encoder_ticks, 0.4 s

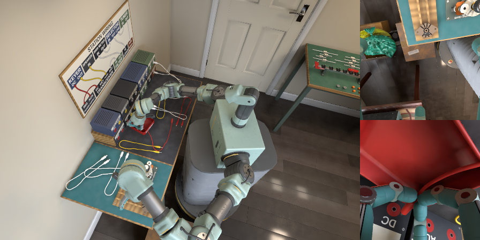R joints 56 36 -53 107 100 -135 29, 541 -228 27, 29 -10 -95, 29 96 -2, 3, tips 0 -13 133, 4 3 132, -8 5 131. L joints 121 48 -93 97 -118 136 -90, 458 282 310, 0 0 -100, 0 -100 0, 142, tips 0 82 147, 71 -41 147, -71 -41 147. Torso joints 259. Base. Camera 359 513 1190, -7 -56 -83, -100 6 5
2685,2459,1448,3271,3183,507,2380,3,0,-13,133,4,3,132,-8,5,131,3422,2600,990,3153,706,3597,1030,142,0,82,147,71,-41,147,-71,-41,147,259,0,0,2048

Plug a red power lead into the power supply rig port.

2680,2462,1453,3270,3177,511,2371,0,0,-9,130,-1,-1,128,-5,3,129,3422,2599,990,3153,706,3597,1030,142,0,82,147,71,-41,147,-71,-41,147,259,0,0,2048
